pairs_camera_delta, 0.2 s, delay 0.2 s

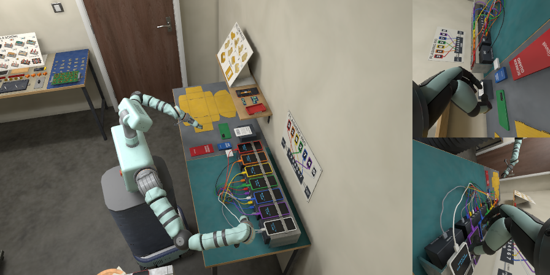R 219 438 1498, 54 43 73, -36 -67 66, 19, tips 14 18 91, 14 61 92, 5 37 62. L -43 -70 2064, 52 28 81, -72 -36 59, 7, tips 15 -25 90, 15 -54 91, 6 -37 62. Base. Camera 1635, -3 -67 -75

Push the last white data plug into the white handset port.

R: position x=-10 y=-1 z=-4 rotation rx=+0.4 ry=-1.6 rz=-1.5 grip=+7 thumb thumb_x=-1 thumb_y=-5 thumb_z=+0 index index_x=-1 index_y=+5 index_z=+0 middle middle_x=+0 middle_y=+0 middle_z=+0 | L: grip=+1 thumb thumb_x=+1 thumb_y=+0 thumb_z=+0 index index_x=+0 index_y=+0 index_z=+0 middle middle_x=+0 middle_y=+0 middle_z=+0 | base forward=+0 left=+0 turn_left=+0.0
